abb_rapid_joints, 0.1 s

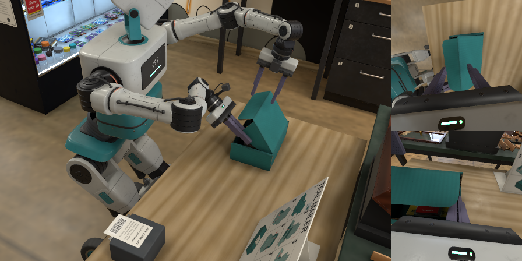R joints 93 8 -105 113 -141 99 118, 510 -7 102, 80 -11 -59, -16 -99 -4, 2. L joints 112 14 -102 54 120 -105 -51, 525 115 222, -20 -3 -98, 98 -4 -20, 66. Torso joints 226. Base. Camera 647 -1098 939, -24 77 -60, 95 32 4
T_ROB_R: MoveAbsJ [93.4,7.8,-105.2,113.0,-141.4,98.5,118.3], vmax, fine, tool0;
T_ROB_R: g_MoveTo 2.1;
T_ROB_L: MoveAbsJ [112.1,13.8,-102.2,54.2,120.0,-104.9,-51.2], vmax, fine, tool0;
T_ROB_L: g_MoveTo 66.4;
Set_torso [225.5];
Set_base [0.0,0.0,0.0];

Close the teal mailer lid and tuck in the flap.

T_ROB_R: MoveAbsJ [93.3,7.6,-105.5,112.9,-141.8,98.7,118.7], vmax, fine, tool0;
T_ROB_R: g_MoveTo 0.0;
T_ROB_L: MoveAbsJ [109.6,9.6,-103.6,50.6,118.9,-105.6,-55.0], vmax, fine, tool0;
T_ROB_L: g_MoveTo 77.6;
Set_torso [226.8];
Set_base [-0.1,-0.1,0.0];
